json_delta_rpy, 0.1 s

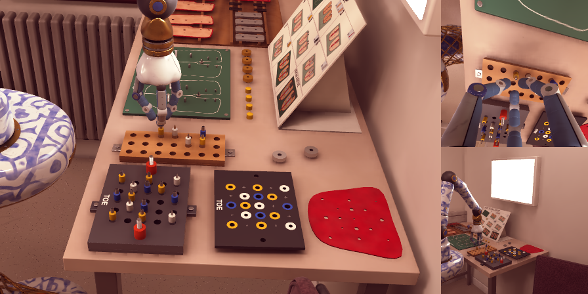R 401 102 72, 0 0 -100, 96 -29 0, 16, tips 0 -16 147, 14 8 147, -14 8 146. Base. Camera 513 -882 702, 1 81 -58, 100 1 4

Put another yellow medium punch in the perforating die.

{"arm": {"position": {"x": 0.5, "y": 0.5, "z": -8.5}}}
